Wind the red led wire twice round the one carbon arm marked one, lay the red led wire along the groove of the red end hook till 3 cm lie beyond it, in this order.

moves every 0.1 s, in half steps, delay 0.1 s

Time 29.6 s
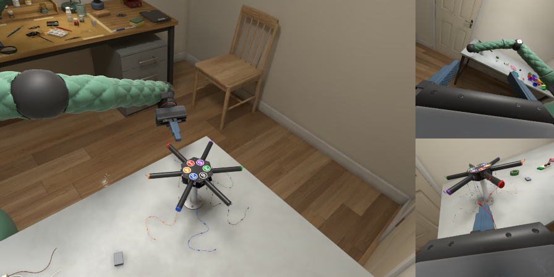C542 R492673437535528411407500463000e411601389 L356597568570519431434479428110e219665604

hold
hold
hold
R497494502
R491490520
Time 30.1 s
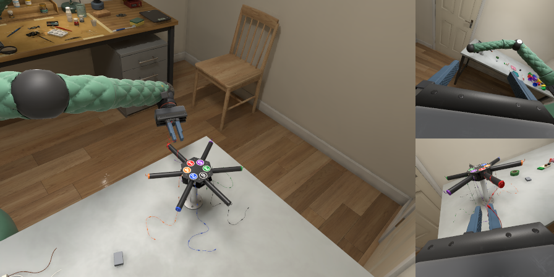C542 R492673437535527410407500463015e411601389 L356597568570519431434479428110e219665604

R481484539e497498558
R473478560e493484581
R470470574500500500514e488478593
R468464580e485478595
R471458576500500500540e482478595
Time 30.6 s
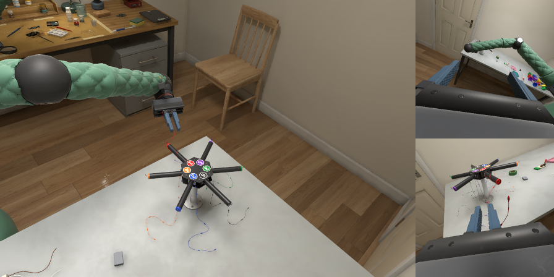C542 R488670449535527410407500463015e409596400 L356597568570519431434479428110e219665604

R475446575500500500540e477474593
R479438573500500500540e474474597
R483444561500500500530e475480583
R487456548e480492568
R492472526e488504549
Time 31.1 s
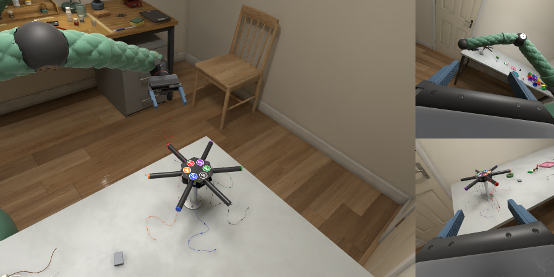C542 R482657468535527410407500463099e404585418 L356597568570519431434479428110e219665604

hold
hold
hold
R499498498
hold
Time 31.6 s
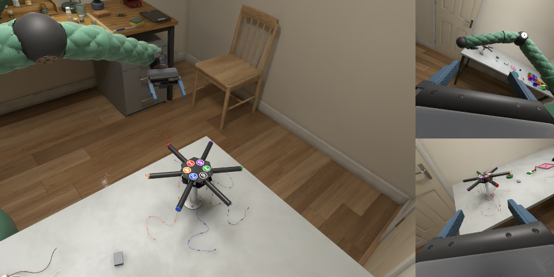C542 R481654472535527410407500463099e402583421 L356597568570519431434479428110e219665604

hold
hold
hold
hold
hold
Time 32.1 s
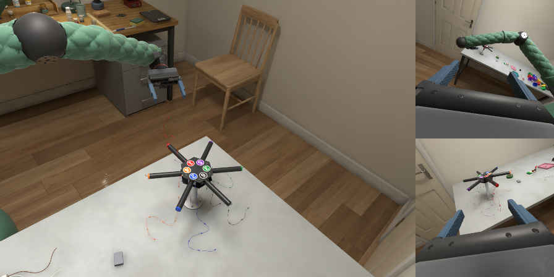C542 R481654472535527410407500463099e402583422 L356597568570519431434479428110e219665604

hold
hold
hold
hold
hold
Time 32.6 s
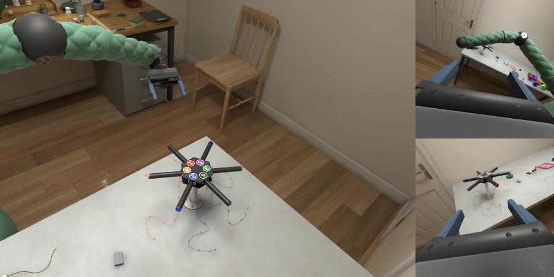C542 R481654472535527410407500463099e402583421 L356597568570519431434479428110e219665604

done
